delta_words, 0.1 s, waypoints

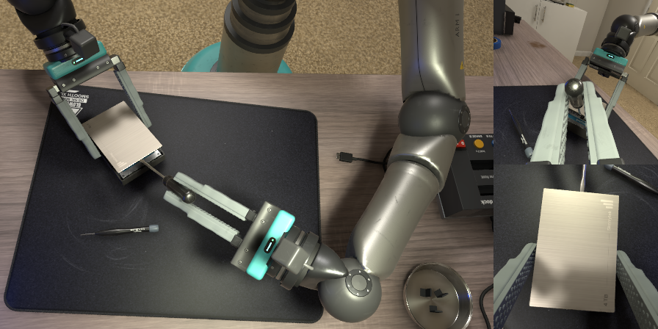R -105 608 283, 44 71 -54, -78 0 -63, 80. L -5 488 159, -85 11 51, 44 -37 82, 14. Camera 632, 14 92 37, 99 -16 0

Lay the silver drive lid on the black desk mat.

R right 6 up 21 near 7 tipaway 0 L down 1 tipaway 0 close 14
